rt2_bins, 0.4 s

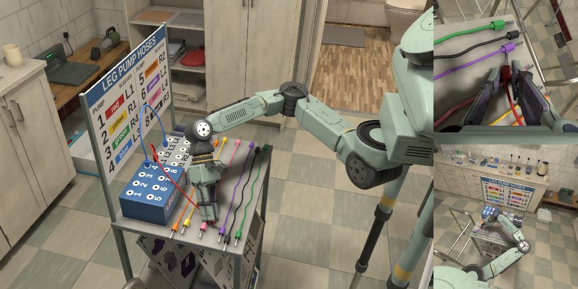R 657 119 26, -27 59 -76, 49 76 42, 19. Camera 479 859 858, 17 -78 -60, -98 -20 -1

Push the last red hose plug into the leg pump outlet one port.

0 128 128 128 128 128 128 232
